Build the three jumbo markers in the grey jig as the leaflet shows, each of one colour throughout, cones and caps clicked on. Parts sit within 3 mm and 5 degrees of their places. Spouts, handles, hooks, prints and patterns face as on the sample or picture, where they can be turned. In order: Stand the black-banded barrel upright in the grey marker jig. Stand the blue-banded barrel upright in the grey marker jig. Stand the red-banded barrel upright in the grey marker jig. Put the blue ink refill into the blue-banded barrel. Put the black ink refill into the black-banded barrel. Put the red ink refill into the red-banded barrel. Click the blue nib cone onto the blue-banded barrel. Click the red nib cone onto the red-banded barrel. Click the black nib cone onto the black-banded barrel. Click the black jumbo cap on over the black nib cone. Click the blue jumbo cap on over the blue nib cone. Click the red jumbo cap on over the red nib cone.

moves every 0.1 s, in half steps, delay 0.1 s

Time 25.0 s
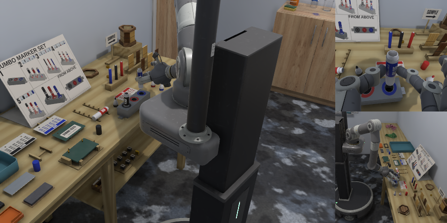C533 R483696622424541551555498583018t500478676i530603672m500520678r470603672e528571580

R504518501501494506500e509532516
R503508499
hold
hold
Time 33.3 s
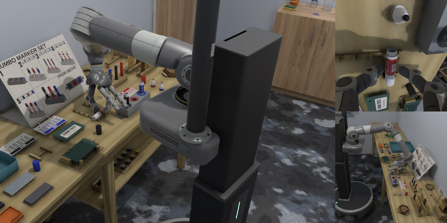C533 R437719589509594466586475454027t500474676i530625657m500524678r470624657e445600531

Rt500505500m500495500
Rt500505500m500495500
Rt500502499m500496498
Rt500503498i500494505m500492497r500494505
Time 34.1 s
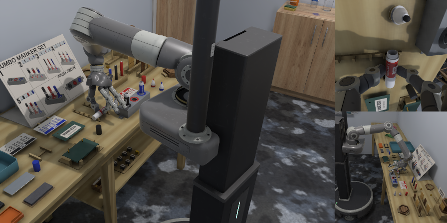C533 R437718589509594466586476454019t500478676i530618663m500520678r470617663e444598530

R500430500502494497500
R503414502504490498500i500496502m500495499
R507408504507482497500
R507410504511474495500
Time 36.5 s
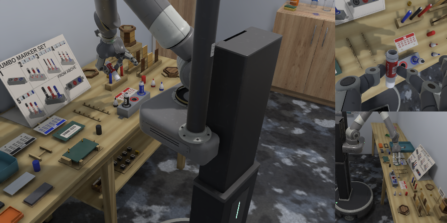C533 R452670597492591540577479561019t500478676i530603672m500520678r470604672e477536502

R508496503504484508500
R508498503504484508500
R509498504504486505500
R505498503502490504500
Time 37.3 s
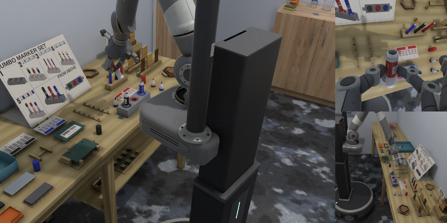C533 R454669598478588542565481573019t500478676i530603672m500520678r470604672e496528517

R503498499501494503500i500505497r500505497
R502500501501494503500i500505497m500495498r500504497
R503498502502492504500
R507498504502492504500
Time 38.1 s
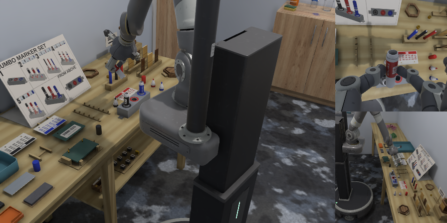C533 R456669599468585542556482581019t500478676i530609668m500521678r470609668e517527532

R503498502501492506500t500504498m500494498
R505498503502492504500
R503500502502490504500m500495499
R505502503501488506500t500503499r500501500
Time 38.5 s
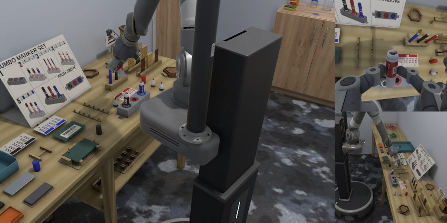C533 R457668600463584541551482584019t500478676i530609668m500521678r470609668e525528537

R508502506500486507500
R509500504502484508500m500494498
R508500503502482508500t500504499m500493498r500499501
R508502506502480511500i500498502m500492498r500497502
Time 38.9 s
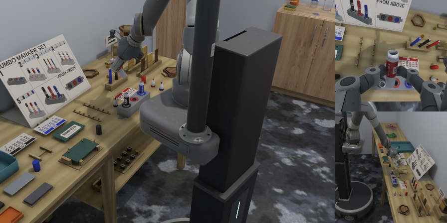C533 R458668600455581537542483589019t500478676i530610668m500521678r470610668e539532544

R512502508501476513500i500496503
R515502510500474514500t500505498i500495503r500497501
R515504510502470516500i500497501r500497501
R515506510500468517500i500498501m500493497r500496502
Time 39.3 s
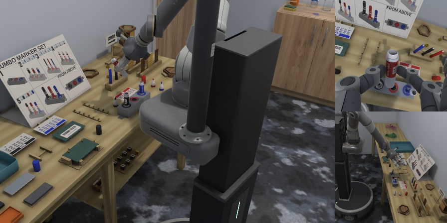C533 R460669602444577530529485594019t500478676i530606671m500520679r470607670e556540551

R515506513498466518500i500498501
R515508513498466518500
R517510511498466518500
R515510510496468517500
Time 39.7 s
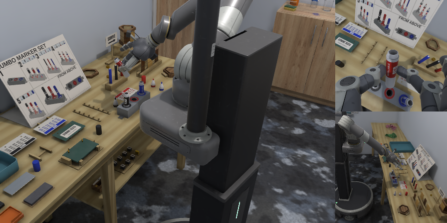C533 R463670604428568511503487599019t500478676i530603672m500521678r470603672e585566560

R514510512494468515500
R514512512494466515500
R514514512493466514500
R514514512491466513500
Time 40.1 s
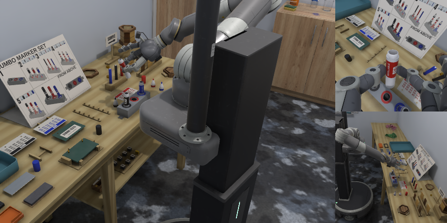C533 R467672606420559489479490597019t500479676i530603672m500521678r470603672e593586564

R511516512491466513500
R511518512491468513500
R510518509489468512500
R510520509488466511500
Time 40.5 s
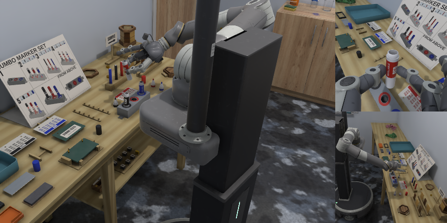C533 R470675608420549466457492590019t500479676i530603672m500521678r470603672e589601572

R509524511488466511500
R509528511486466510500
R509530511487466508500
R508536510487466508500
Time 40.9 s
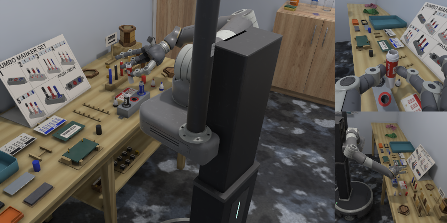C533 R472681610428538442436496576019t500479676i530603672m500521678r470603672e576614581

R508548510486466507500
R506558509487470505500
R504564508491476503500
R502558504493482503500
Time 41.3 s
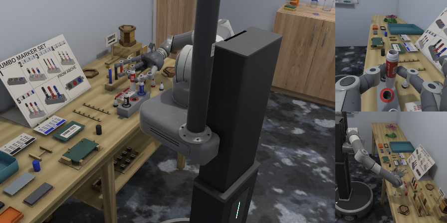C533 R475692612442528424420498560019t500479676i530603672m500521678r470603672e554629588

R500542500496490499500
R500524500498496499500
R501508498t500503499i500501500m500494498r500501500
R501502498501498498500i500503498r500503498
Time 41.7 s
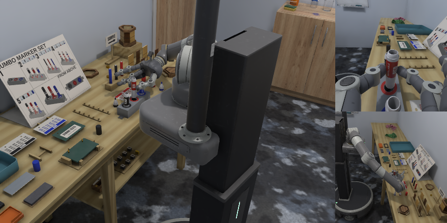C533 R475699613446525419417499555019t500479676i530603672m500521678r470603672e546635588

Ri500505497r500504497
Ri500505497r500505497
R498502499
R499508497503500499500
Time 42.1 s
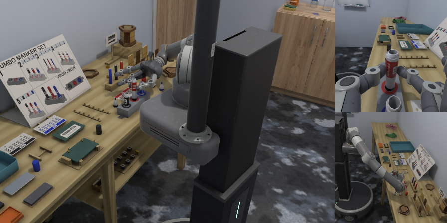C533 R475700612447526419416499555019t500478676i530608669m500521678r470608669e546635588

R499516497
R501524498
R499530497
R498534499i500501499r500501499
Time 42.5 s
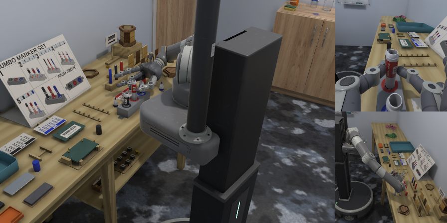C533 R475703612447527419416499555019t500478676i530609669m500521678r470609669e545636588

R500532500
R500526500
R500516500
R500508500
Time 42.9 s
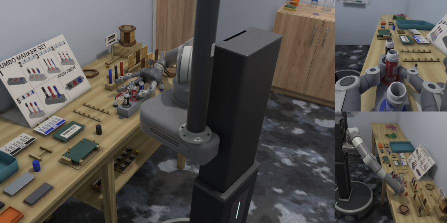C533 R475710612447527419416499555019t500478676i530610668m500521678r470610668e540642587

hold
hold
R500502500m500495499
Rt500501500m500498500
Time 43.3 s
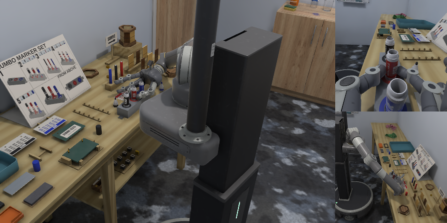C533 R475711612447527419416499555019t500478676i530610668m500521678r470610668e540642587

Rt500499500m500501500
Rt500498500m500502500
Rt500497500m500503500
Rt500496500m500504500
R500500500t500495500i500506496m500504500r500506496
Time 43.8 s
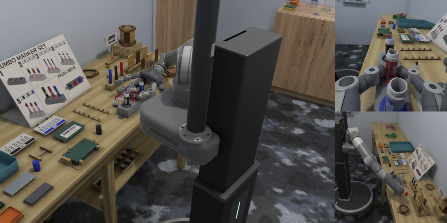C533 R475711612447527419416499555024t500476676i530610668m500523679r470610668e540643587

Ri500510493r500510493
Rt500497500i500511492r500511492
R502500501t500501500i500510492m500497499r500509493
R506498509t500505499i500502498m500492498r500502498
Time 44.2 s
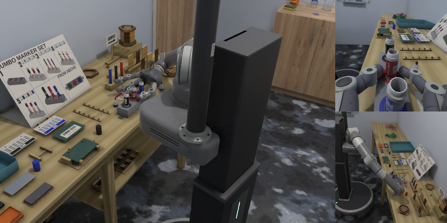C533 R475711612447527419416499555031t500472676i530622660m500526678r470622659e539643587

R512490518t500504500i500503497m500496500r500503497
R515474527503500499500t500503499i500501500m500496499r500500499
R516458530507500497500t500501500i500502499m500501500r500502499
R510436531509498494500i500501499m500501500r500502499
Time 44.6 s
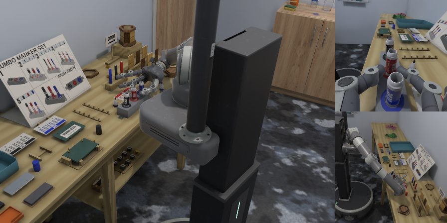C533 R478706618447529420416498555022t500476675i530624657m500521677r470623658e538640588

R499418533513496492500e519430511
R487412537521496487500
R476416539526496486500
R464426543529494486500
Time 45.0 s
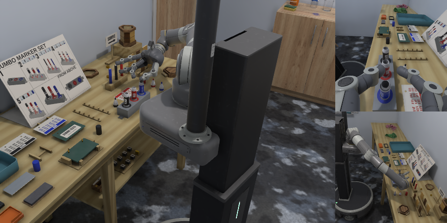C533 R476688626453545424415498552023t500475675i530625657m500522678r470624658e540623591

R455440542530494484500
R450454541531496482500
R449466540533496484500
R446476541532494485500
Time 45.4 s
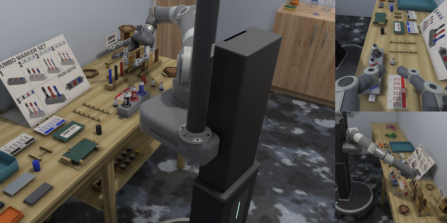C533 R466678635463567436412497548023t500475675i530625657m500522678r470624658e529610591

R443484538532494485500
R442490536532496485500
R445498535532496485500
R445506535533494486500
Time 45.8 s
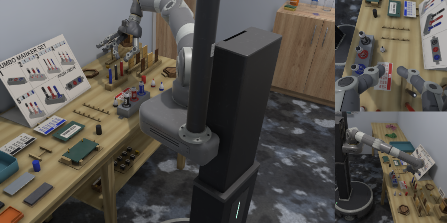C533 R456676643473582450410497544023t500475675i530625657m500522678r470624658e519606590

R444516532533494486500
R449528529533496486500e471490493
R456540526532496488500
R464554521531496490500
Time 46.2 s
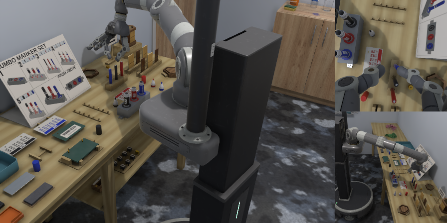C533 R443681650485595473408497539023t500475675i530625657m500522678r470624658e507604587

R474556514524496492500
R488542507515498496500
R498528503508498498500
hold
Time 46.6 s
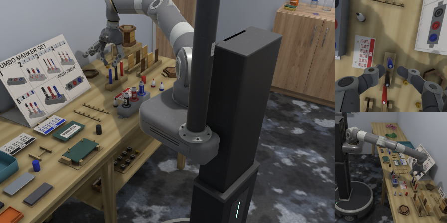C533 R440690653490598484407496537023t500475675i530625657m500522678r470624658e506604587

hold
hold
R501516496501502498500
R499532494t500503500m500497500
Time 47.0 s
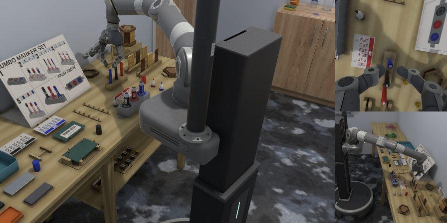C533 R440692653490598485407496537023t500475675i530625657m500522678r470624658e507604587

R499534494t500504500m500496500
R499524497t500504500
R502512501t500504500m500496500
Rt500504500m500496500
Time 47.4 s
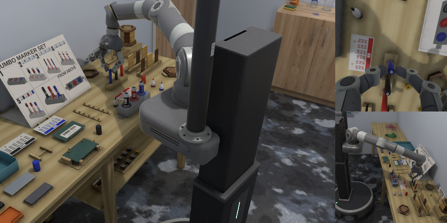C533 R440698652490598485407496537016t500479675i530625657m500519678r470624658e507606587

Rt500504500m500496500
Rt500499500m500501500
R500498500t500502499i500498502m500496498r500499500
R500490500t500503499i500493506m500493498r500496503
R500480500i500493506r500494505
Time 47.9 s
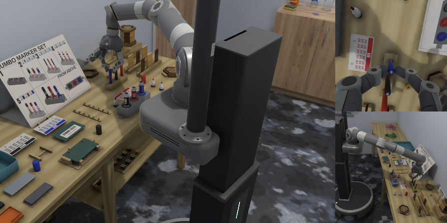C533 R440698652490598486407496537013t500481676i530624657m500517678r470623659e506606587

R500464500t500504499i500492506r500496503
R500454500i500492506r500498502
R501448498500498500500t500505499i500492506r500499501e508474498
R506444494500496500500i500492505m500494498e517470500
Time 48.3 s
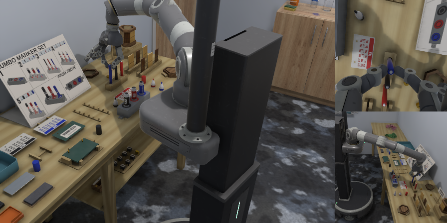C533 R440691652490599486407496537011t500481676i530615665m500515678r470613667e507602587

R519438486500494500500i500493505
R535432477500490500500
R555436465498488499500i500495503r500499500
R572444454497488501500i500499501
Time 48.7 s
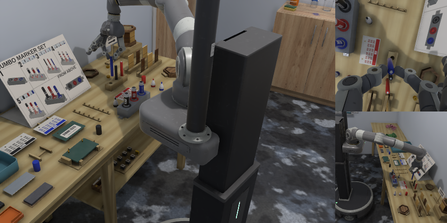C533 R445676648491599486405496531010t500482676i530607671m500516678r470613667e519587586

R582456447497488501500
R587464443498488499500i500500499e598436477
R589476440498488499500i500502499
R588486441497488501500i500501499
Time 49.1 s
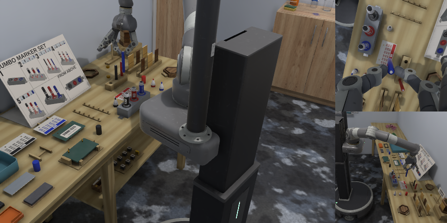C533 R463666637493599485403496522010t500482676i530605672m500516678r470607671e541572580

R582498447497486501500i500499500
R570508453497486501500i500501499e563478475
R546516468497488498500i500499500e541494486
R526516484498492499500i500497501
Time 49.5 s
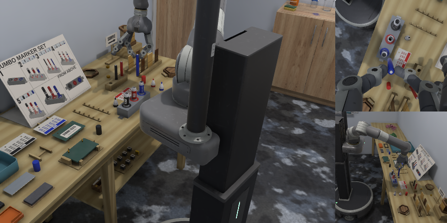C533 R480667626494599484401496512010t500482676i530606671m500516678r470606671e554566575

R507510493498496499500
R501504498
hold
hold
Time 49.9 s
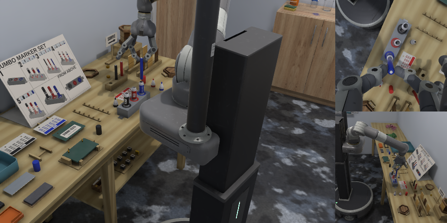C533 R482668624495598483401496509010t500482676i530602672m500516678r470606671e555566575

R500508500
R498516499
R497522501
R497528501
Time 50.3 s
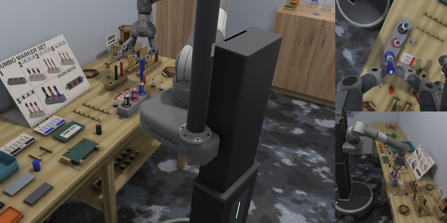C533 R481671624495598483401496509010t500482676i530602672m500516678r470606671e554567576

R500540500
R500554500
R500562500
R500564500e503538517
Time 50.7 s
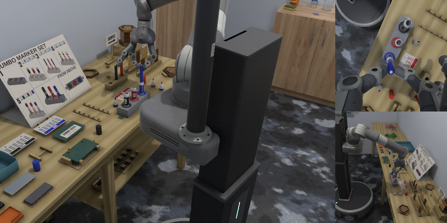C533 R481679624495598483401496509010t500482676i530602672m500516678r470606671e554571578

R501564498e505540518
R500558500
R500542500
R500524500
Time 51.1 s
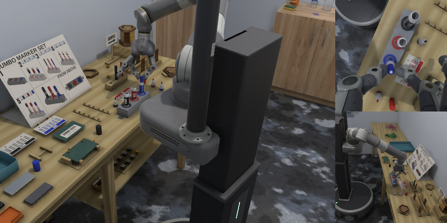C533 R481694624495598483401496509010t500482676i530602672m500516678r470606671e553580582

R500510500
hold
R500500500
hold
Rt500503499m500495499r500505497
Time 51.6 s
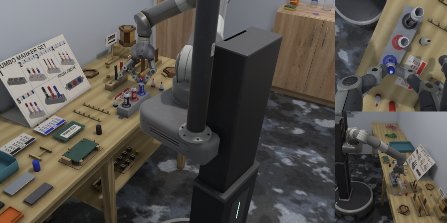C533 R481696624495598483401496509010t500482676i530602672m500516678r470606671e553581583

R500502500t500501500m500498500r500502499
R500504500t500499500m500501500r500501500
Rt500498500m500502500r500499501
Rt500496500m500503500
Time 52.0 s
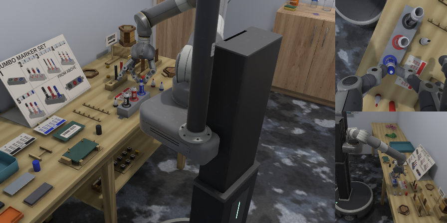C533 R481696624495598483401496509012t500481676i530602672m500517678r470607671e553581583

Rt500495500m500504500
Rt500494500i500511494m500505500r500509494
Rt500497500i500514491r500513490
Ri500515490r500513490
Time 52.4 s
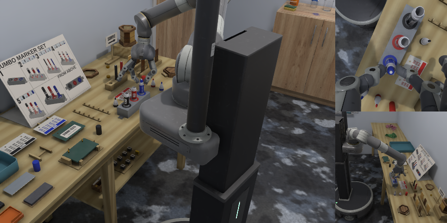C533 R481697624495598483401496509022t500476676i530608669m500521678r470611669e553581583

R500492500i500512491r500510492
R500480500i500509493r500507494
R494464506502500501500
R487452513504502501500
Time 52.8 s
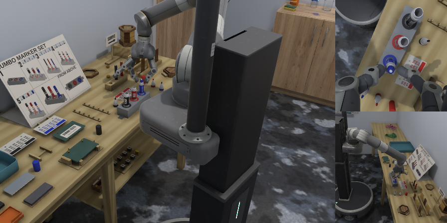C533 R481695624495598483401496509024t500475676i530622659m500523679r470623659e553580582

R473452530506504499500i500501499r500503497e478484497
R454458546507504497500i500501499e459498506
R441470562508504498500e442512514
R433480571507504500500e430524518
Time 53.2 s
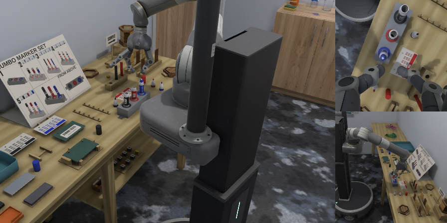C533 R473684633495599488401496512024t500475676i530624657m500523679r470622659e545577583

R431492574507504500500e421536521
R430500576508504498500e416544518
R431510574508504498500
R433516571508504498500
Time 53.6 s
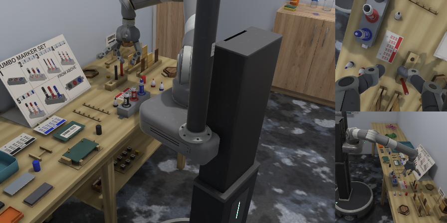C533 R459683649495600493401496515024t500475676i530625657m500523679r470622659e526587587

R440526563510504500500
R453536552510506500500
R470534533508504498500
R486526517507502500500
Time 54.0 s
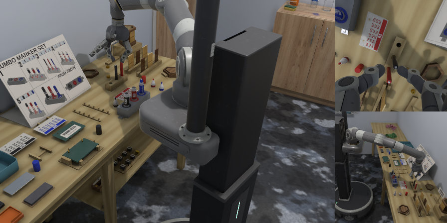C533 R447688662496600498402496518024t500475676i530625657m500523679r470622659e509600587

R496516507
hold
Rr500504496
hold
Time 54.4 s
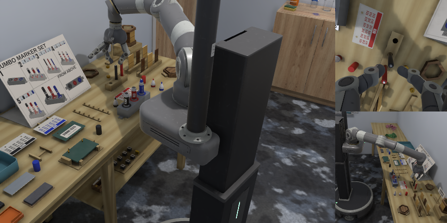C533 R446691663496600501402496519024t500475676i530625657m500523679r470622659e508601587

R502500501
R502512501
R500526500t500503500m500496500r500503498
R500530500t500506500m500494500
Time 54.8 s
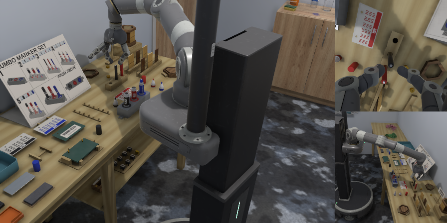C533 R446693663496600501402496519024t500475676i530625657m500523679r470622659e508603587

R500526500m500494500
R500514500t500506500m500494500
Rt500506500m500494500
Rt500503500m500498500
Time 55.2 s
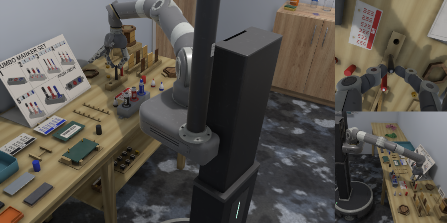C533 R446698663496600501402496519012t500481676i530625657m500517679r470624657e508605587

Rt500503498i500498501m500494497r500498502
Rt500504498i500493506m500491496r500493506
R500494500i500493506r500493506
R500484500t500506498i500492506m500491497r500492506
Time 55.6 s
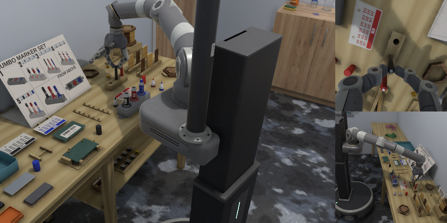C533 R446698663496600501402496519010t500482676i530621660m500516678r470621660e508604587

R500470500i500492506r500492506
R500458500i500492506r500492506
R501450498i500492505r500492505e508474498
R502448494500498500500i500493504r500493504e513472499
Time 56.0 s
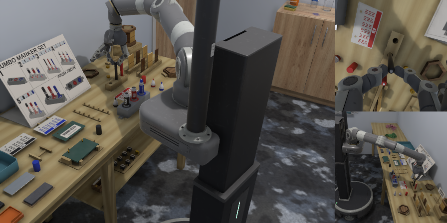C533 R446692663496600501402496519010t500482676i530612667m500515678r470613667e508601587

R505444482500496500500
R510442468500494500500i500496502r500495503
R517440446500494500500
R524446425498494499500
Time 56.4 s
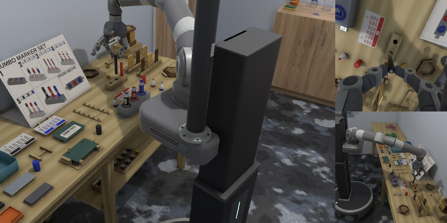C533 R447678658496600502401495515010t500482676i530605671m500515678r470604671e518586585

R529456411498492499500e574422480
R528464405498492499500
R530472402497494501500
R530478399497496501500
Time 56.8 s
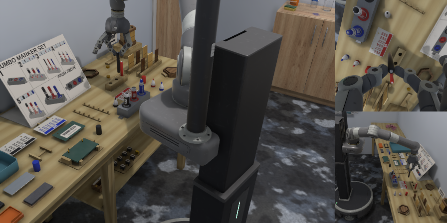C533 R452670641496600502401496510010t500482676i530603672m500515678r470602673e529573581

R530484399498494499500e554446467
R530486399498494499500e550454466
R531492400497494501500
R531496400496492499500
